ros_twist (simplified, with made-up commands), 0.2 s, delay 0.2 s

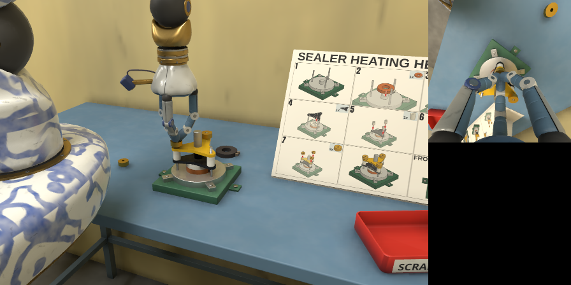R 354 -110 117, 0 0 -100, 100 10 0, 0, tips 0 -5 147, 7 4 147, -4 5 147. Base. Camera -280 -458 404, 85 35 -39, 38 -92 0

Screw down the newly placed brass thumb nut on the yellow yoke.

twist: {linear: {x: -0.001, y: -0.001, z: 0.000}, angular: {x: -0.01, y: 0.01, z: -2.26}}
gripper: {position: 0.000}
thumb: {thumb_x: 0.000, thumb_y: 0.000, thumb_z: 0.000}
index: {index_x: 0.000, index_y: 0.000, index_z: 0.000}
middle: {middle_x: 0.000, middle_y: 0.000, middle_z: 0.000}
cmd_vel: {linear: {x: 0.000, y: 0.000}, angular: {z: 0.00}}
